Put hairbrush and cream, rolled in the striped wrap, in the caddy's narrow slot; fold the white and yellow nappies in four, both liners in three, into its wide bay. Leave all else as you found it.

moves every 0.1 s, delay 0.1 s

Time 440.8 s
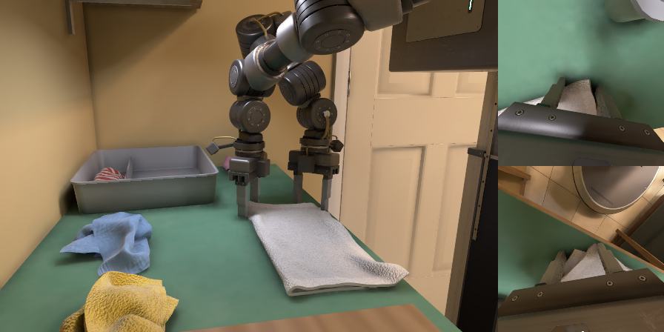C513 R533573453496599490580497439053e501473502 L496573445499600499540501592052e527473403

R499502500 L502503503501500499497
hold
R499503500500500500494 L502503503502500499496
hold
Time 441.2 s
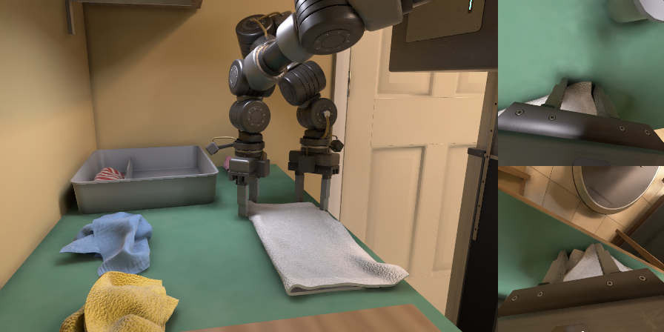C513 R533573453497599490580496440048e501473502 L496573445499600498540502592046e527473403

hold
hold
R499503501500500500494 L502504503501500499493
R498503500
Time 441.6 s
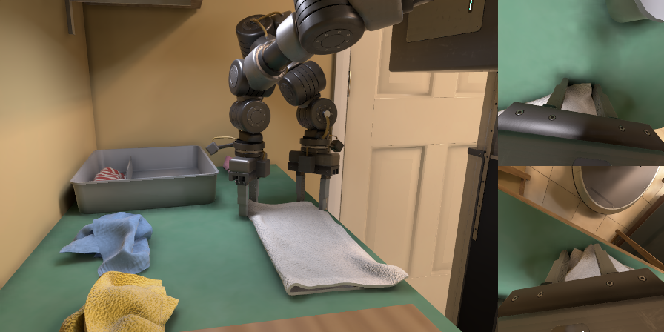C513 R533573453497599490580496440042e501473503 L496573445499600499540501592040e527473403

R498503501500500500497 L503503504
hold
R498503501500501501496 L502503503502500499494
hold
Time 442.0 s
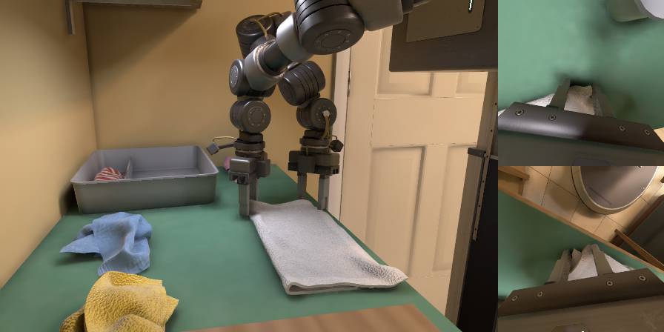C513 R533573453497599489580496440036e501473503 L496573445499600499540502592035e527473403

R498503501500500501497 L502504503
hold
R497503502501500500495 L502503503501500499493
hold
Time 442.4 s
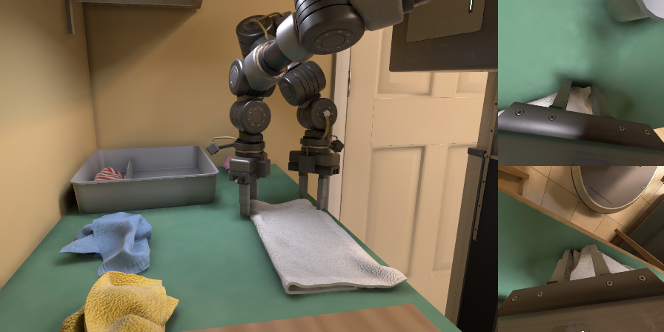C513 R533573452497599489580496440030e501474503 L496573445499600499540501592030e527473402

hold
L502504504
R497504502500500501494 L502504503501500500494
hold
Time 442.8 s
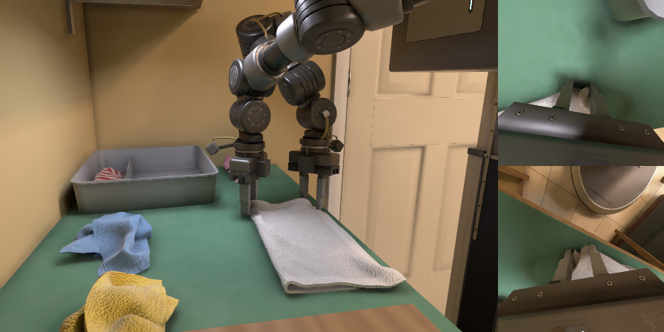C513 R533573452498599489579495440025e501474503 L496573445499600499540501592024e527473403

R497503502 L502503504
hold
R497503502501500501493 L502504504502501499493
hold
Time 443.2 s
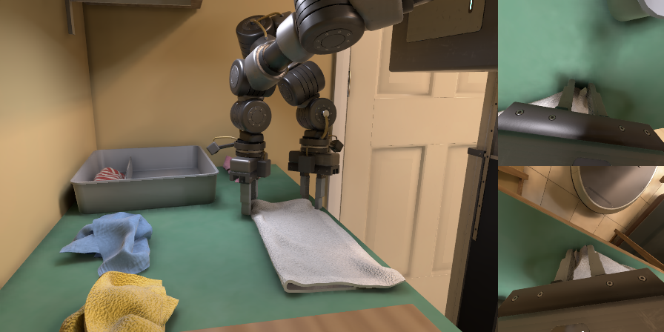C513 R533573452498599489580495440019e501474504 L496573445499600499540502592018e527473402

R496504502 L502503504501500499500
hold
R496503502501501501493 L502504504501500499494
hold
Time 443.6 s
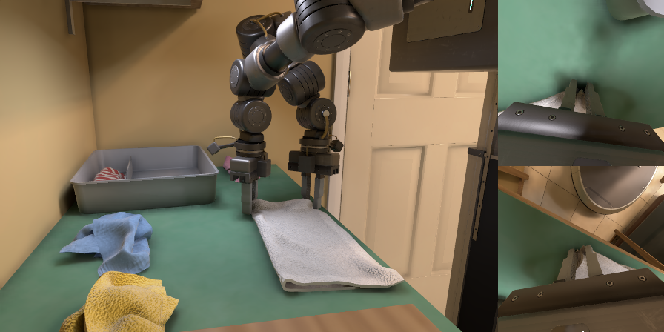C513 R533573452498599489580495440013e501474503 L496573445499600499540501592013e527473403

hold
R497504502500500501500
R497504502500500501495 L502503503501500499496
R496503502
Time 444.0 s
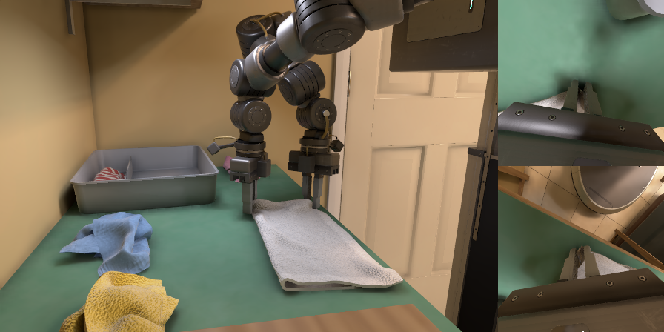C513 R533573452497599489579495439009e501474503 L496573445499600499540501592008e527473402

L502504503501500499497
hold
hold
L501504503501500500500
hold
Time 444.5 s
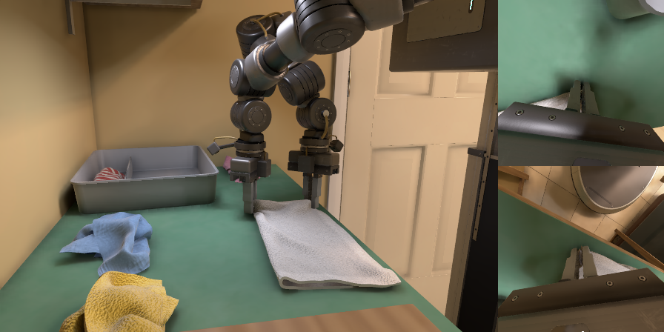C513 R533573452497599489579495439009e501474503 L497573445499600499540501592005e527473402

L501503503501500500490
R497504502
L501504502
L501504502501500499500
R497503502
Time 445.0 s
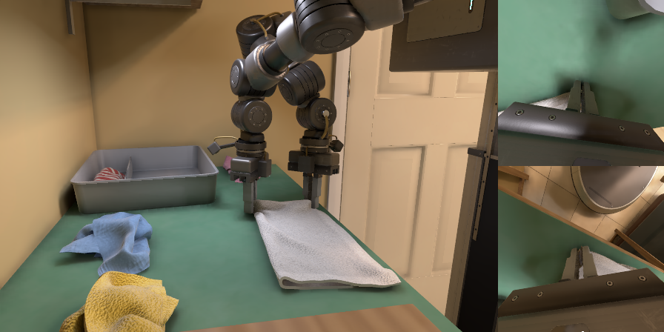C513 R533573452497599489579495439009e501474503 L497573445499600499540501592004e527473402

hold
hold
R497504502 L501503503
hold
hold
R497503502 L501504502
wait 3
R497504502 L501503502
hold
hold
R497503502 L501504503
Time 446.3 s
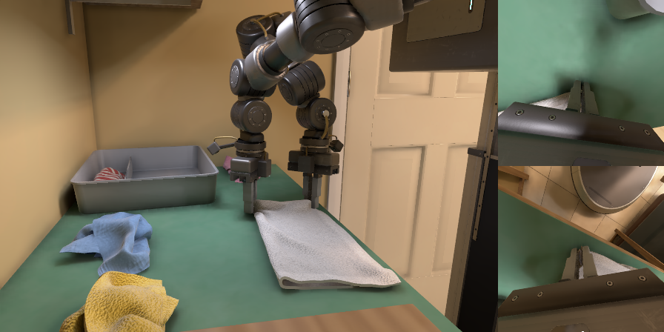C513 R533573452497599489579495439009e501474503 L497573445499600499540501592004e527473402

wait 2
R497504502
L501503502
hold
R497503502
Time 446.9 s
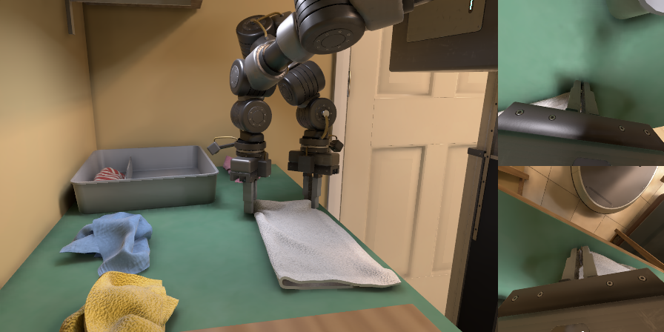C513 R533573452497599489579495439009e501474503 L497573445499600499540501592004e527473402

L501504502
hold
R497504502
hold
hold
R497503502 L501503503
hold
L501504502
R497504502
hold
hold
R497503502 L501503502
hold
L501504502
R497504502
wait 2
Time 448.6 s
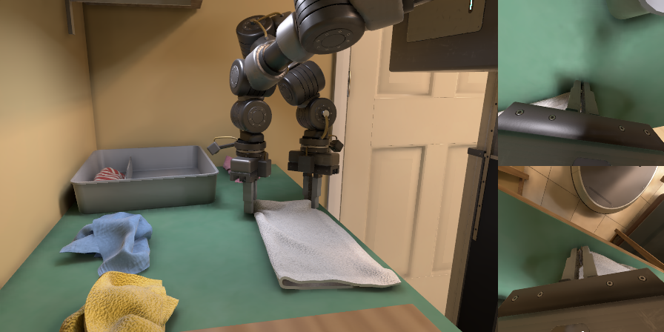C513 R533573452497599489579495439009e501474504 L497573445499600499540501592004e527473402

R497503502 L501503503
hold
L501504502
R497504502
hold
R497503502
L501503502
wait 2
R497502502 L501502502
R497501502 L501501502
R497500502 L501500502
hold
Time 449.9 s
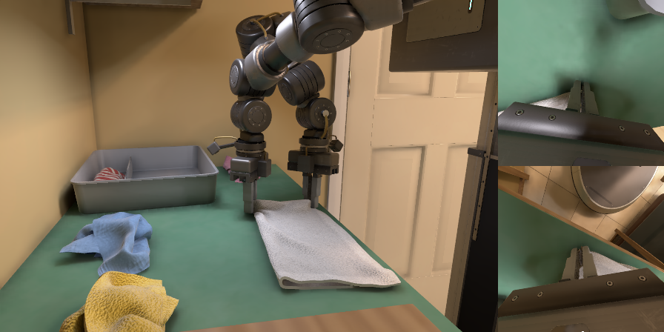C513 R533572453497599489579496439008e501474504 L497572445499600499540501592004e527473402

L501500502
L501500502
hold
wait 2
R499498500 L500498500
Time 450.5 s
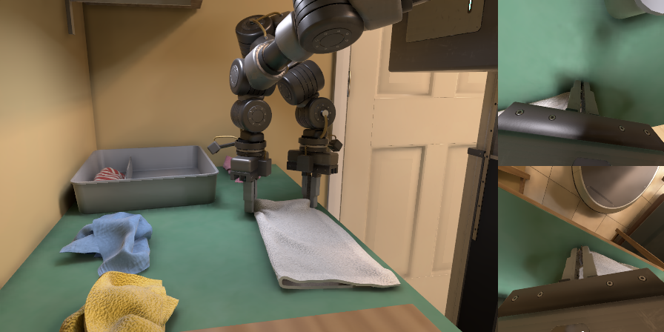C513 R532572453497599489579496439008e501473503 L497572446500600500540500592004e527473402

R499495500501500501500 L501496500500499500500
R499492499 L501492499500498500500
R499489498502500502500 L501489498501497500500
R499487496 L501486495501496500500
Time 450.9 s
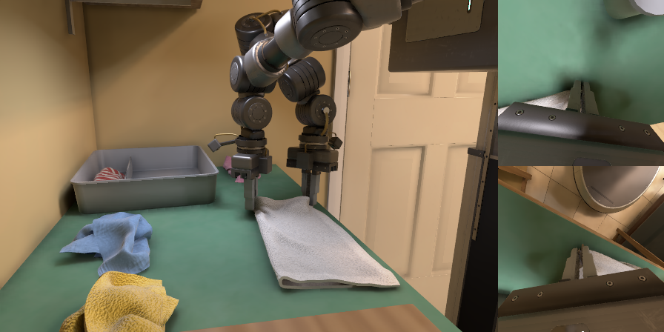C513 R532570453495599491579498439008e501471501 L497570446500600500538500592004e526471400

R499485493501499502500 L502485493500495500500
R501483491 L503484491500494499500
R502481489 L503483491500493499500
R502481487501499500500 L503482489500493500500
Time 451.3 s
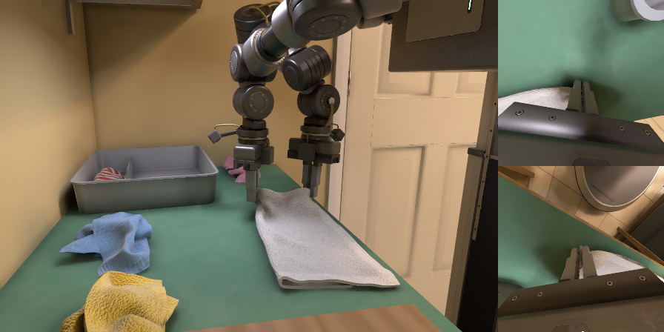C513 R532564450494599491580500440008e500467498 L498564443500600500532500595004e524469396

R502482487 L503483489500493500500
R502485489 L503486490500494500500
R502488492 L502489493500496500500
R501494496 L501495497500498500500
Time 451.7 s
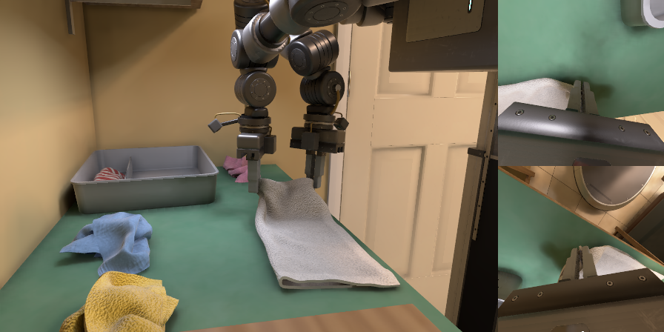C513 R533558446494600492580500441008e500461491 L499558439500600501524499597004e522465389

R500498499 L500498499
hold
hold
hold
R501496495500499500500 L501496495500498500500
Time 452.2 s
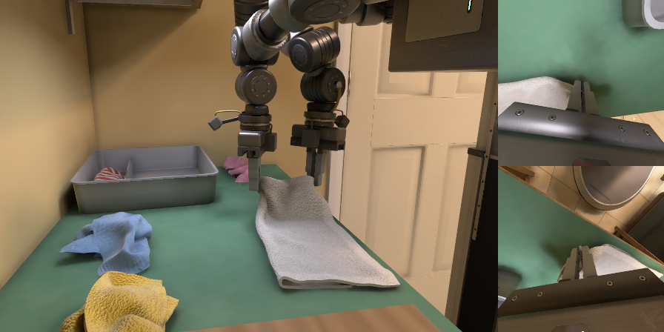C513 R533557445494600492580500440008e500460490 L499557439500600501523499597004e522464387

R502492491e501490488 L502491490500497500500
R504486484500498500500 L502485482500495500500
R505482480500497500500 L503482477500494499500e495483478
R505480477500497500500 L504480475499494499500e496474478
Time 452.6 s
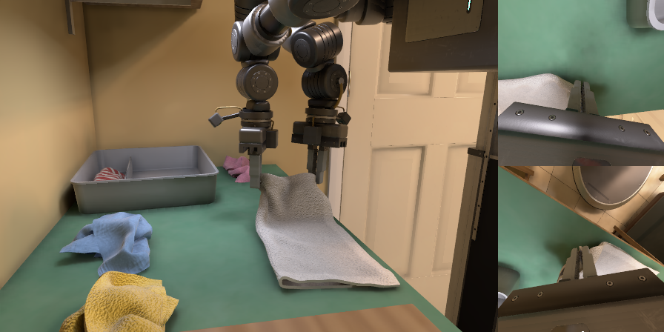C513 R533554442494600492581500442008e500457486 L500554435499600500520500598004e521462383

R505480477500497500500 L505480475499494499500e497470478
R506483475499498500500 L505483474500494500500e499476472
R506486473499498500500 L504486472502493500500e500483466
R506489468499498499500 L505490469503493500500e501493461
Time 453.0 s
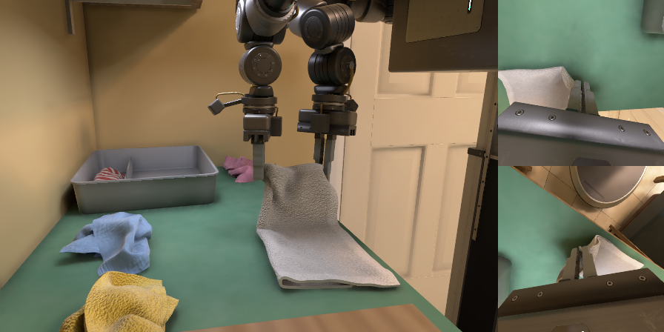C513 R535546433495599491583500445008e501451478 L501547426500600500512500599004e520452373

R506491466499497499500 L505492467503493500500e504496459
R506493466498498499500 L506494467503493500500
R506495467498498499500 L505495468504493500500
R507500468497498499500 L506500469504494500500
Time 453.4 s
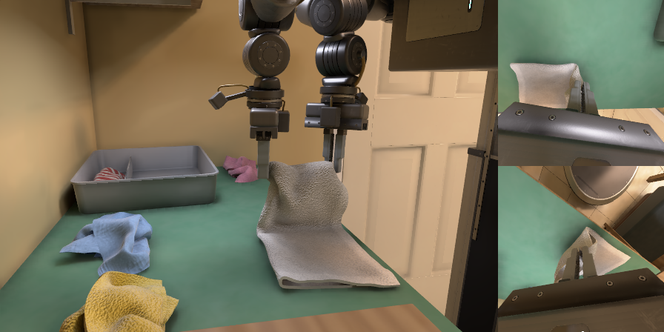C513 R538543420496599490585498447008e504448469 L503543413499600504503496600004e521450358

R507504468497498499500 L505504469504495500500
R507509468497498499500 L506509468505495500500
R506511469497498499500 L505511469505495500500
R506513471497498499500 L505513470505495500500e518516460
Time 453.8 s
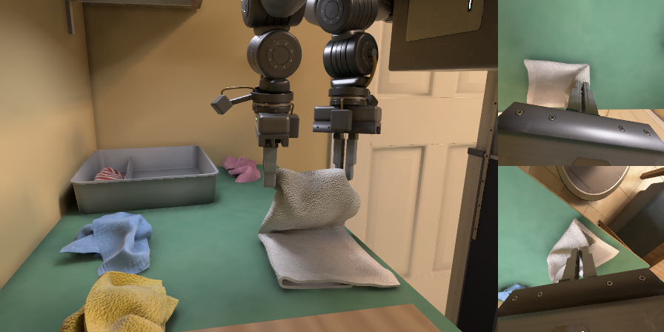C513 R540544408498599486586495449008e508451461 L505544401499600510496490599004e525452342

R506514473497498499500 L505514473505495500500
R505516476e508526490 L504517476504496500500
R504518479498499499500 L503518480504496500500
R504520482498500500500e508529494 L503520483504497501500
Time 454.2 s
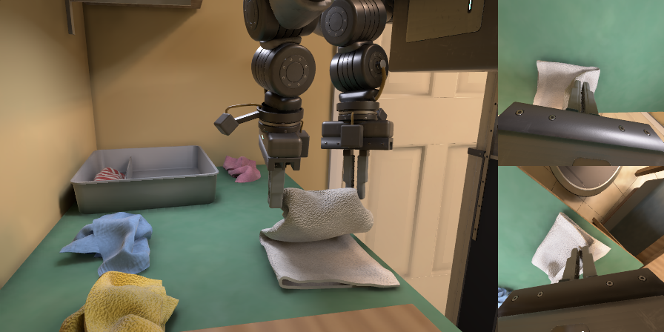C513 R542549397499599483587492452008e511458455 L507550390498599516490484598004e532458328

R503520484497500500500e508529496 L503520483504497501500
R504519486e508526496 L503520485504497501500
R503518488498500500500 L502518488504497500500
R502518490498500500500 L501517491504497500500
